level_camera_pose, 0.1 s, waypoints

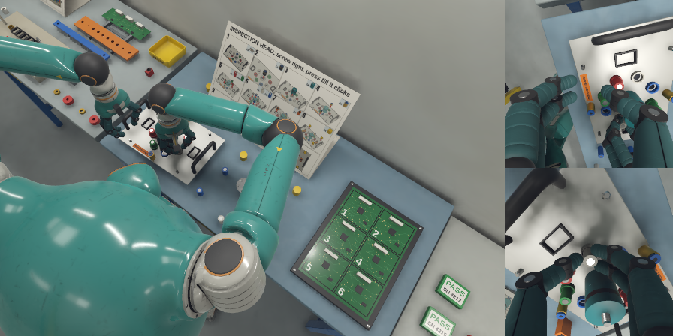R -206 853 473, -4 100 -1, -94 -4 -33, 11, tips 0 -16 144, 12 10 145, -12 14 146. L -348 795 509, 0 100 0, 76 0 65, 30, tips 0 24 145, 12 -23 146, -12 -23 146. Base. Camera 897, 2 90 43, 100 -2 0
R448713368496600499406496467011t500500500i500500500m500500500 L413699377500600500576500565030t500500500i500500500m500500500 B500500500

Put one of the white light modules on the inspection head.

R449709368496600499406496467023t500493500i500512500m500509500 L413699377500600499576501565029
